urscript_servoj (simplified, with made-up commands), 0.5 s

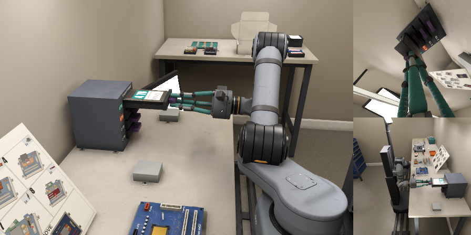R joints 55 42 45 123 48 114 -116, 412 -442 167, 100 -2 3, 3 0 -100, 23. Torso joints 673. Base. Camera 269 511 592, 13 -88 -45, -99 -14 -1
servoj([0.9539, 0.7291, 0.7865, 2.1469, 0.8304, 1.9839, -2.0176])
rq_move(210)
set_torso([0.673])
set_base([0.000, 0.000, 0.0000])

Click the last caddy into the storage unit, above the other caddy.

servoj([0.8604, 0.6941, 0.8239, 2.1039, 0.9613, 1.9836, -2.0123])
rq_move(228)
